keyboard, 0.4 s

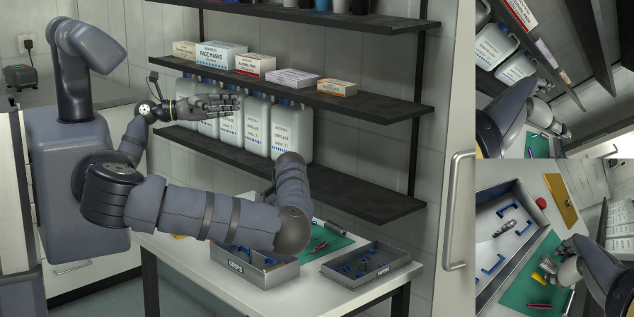R 94 742 1574, 32 94 11, -66 14 74, 27, tips 15 18 124, 15 76 125, 6 44 74, -10 40 66, -22 39 59. L -53 481 1852, 78 -9 -62, -62 0 -79, 96, tips 15 12 123, 21 -106 124, 4 -106 125, -13 -107 122, -28 -104 102. Camera 1589, -1 33 94, 100 2 0

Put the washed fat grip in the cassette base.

R> d1 f17 s1
